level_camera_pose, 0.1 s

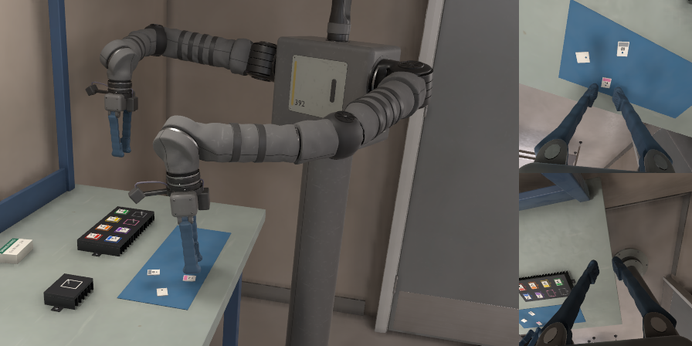R -360 425 1368, 0 100 0, 19 0 98, 28. L -103 510 915, 11 99 1, -4 0 100, 30. Camera 1404, 2 32 95, 100 -6 0
R410606592500600500519500598028 L474628479511599501496500600030

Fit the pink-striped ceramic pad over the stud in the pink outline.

L474629479511599500496500600030
